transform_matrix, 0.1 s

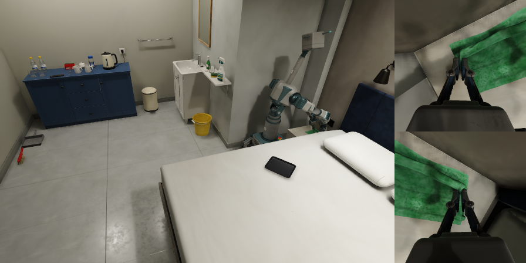R 663 -123 383, 42 0 -91, 49 -84 22, 4. L 651 47 387, 38 2 -92, -37 -91 -17, 4. Base. Camera -1383 -1871 1956, 22 80 -57, 97 -26 0
right matrix: 0.766 0.489 0.418 0.663 0.536 -0.844 0.004 -0.123 0.355 0.221 -0.908 0.383; gripper: 0.004
left matrix: 0.846 -0.368 0.385 0.651 -0.405 -0.914 0.015 0.047 0.346 -0.169 -0.923 0.387; gripper: 0.004
base: 0.000 0.000 0.000

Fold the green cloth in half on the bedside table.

right matrix: 0.767 0.489 0.416 0.645 0.536 -0.844 0.004 -0.128 0.353 0.220 -0.909 0.411; gripper: 0.006
left matrix: 0.850 -0.370 0.376 0.631 -0.406 -0.914 0.018 0.044 0.337 -0.168 -0.927 0.415; gripper: 0.006
